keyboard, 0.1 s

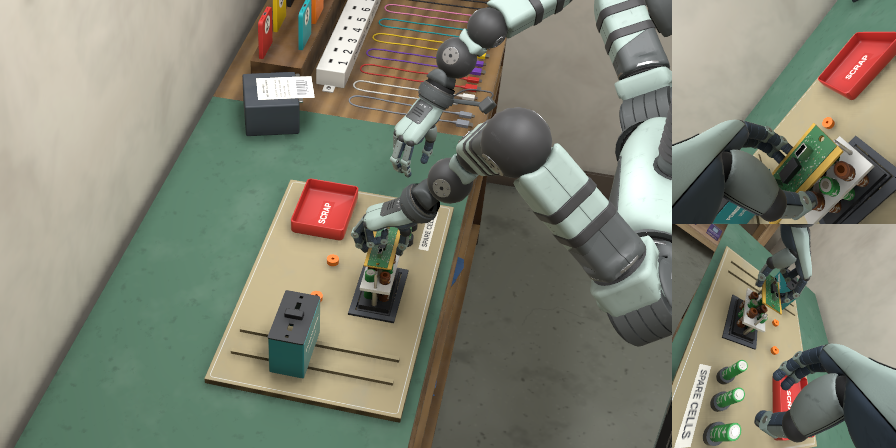R 165 1237 1559, 0 100 0, -75 0 -66, 34, tips 12 16 104, 20 63 105, 5 62 105, -8 34 55. L 102 1259 1365, -2 100 1, 97 3 -22, 42, tips 13 -10 104, 20 -65 105, 5 -65 105, -9 -35 49. Base. Camera 2236, 1 66 75, 100 -2 0

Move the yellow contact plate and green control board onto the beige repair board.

L> a2 r2 s14 x15
